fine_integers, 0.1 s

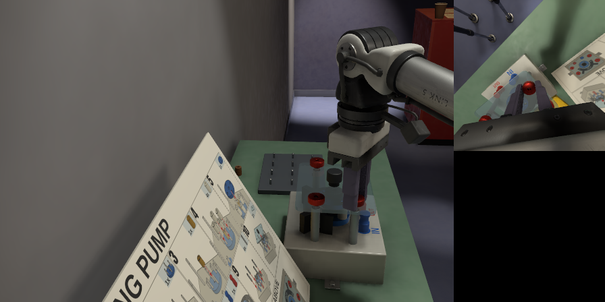R 579 82 993, 0 0 -100, 47 88 0, 24. Base. Camera 645 715 1348, 19 -90 -40, -98 -18 -5
57883,8239,99312,7612,30439,22,2434,0,0,0

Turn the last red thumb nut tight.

57888,8253,99413,10587,29533,7,3934,17,11,4
